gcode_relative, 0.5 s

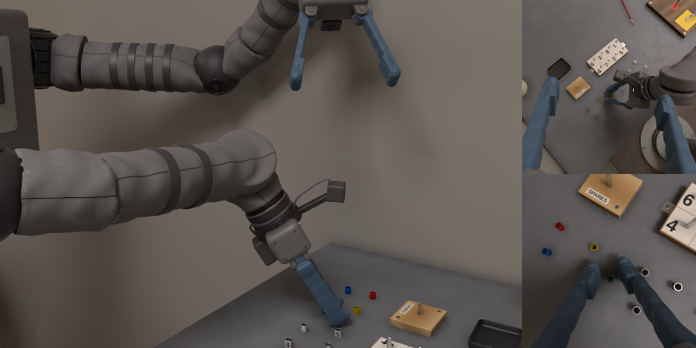R 676 -11 19, 50 18 -85, 34 -94 0, 22. L 672 57 343, 21 -57 -79, -95 -30 -4, 124. Camera 743 -751 395, -22 95 -24, 97 23 1

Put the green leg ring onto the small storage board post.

T1 G91 G1 X0.4 Y-0.5 Z-0.2 A0.0 B0.0 C0.0 S8.3
